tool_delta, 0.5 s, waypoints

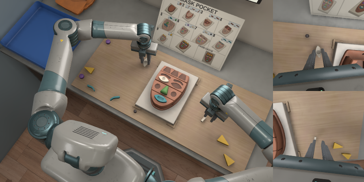R 255 1180 361, 0 100 -1, 71 0 -71, 25. L -44 1219 699, 0 100 0, 96 0 -29, 26. Base. Camera 1264, -7 92 39, 100 8 0

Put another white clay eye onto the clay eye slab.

R500500500 L442593393501500429494 B500500500
